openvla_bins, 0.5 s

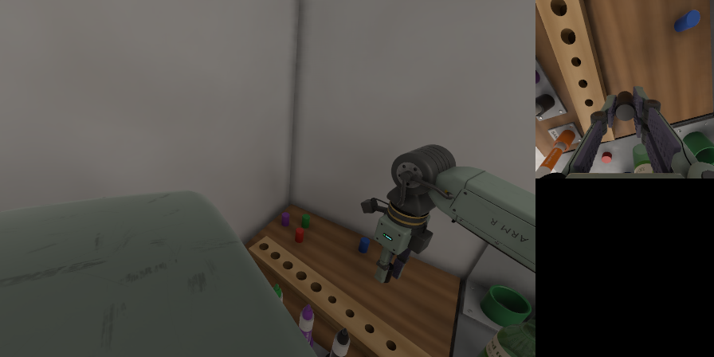R 249 193 540, 1 85 53, 82 -31 48, 23. Base. Camera 1364, 0 -85 -52

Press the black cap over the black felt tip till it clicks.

73 113 48 128 128 128 30 128 128 128
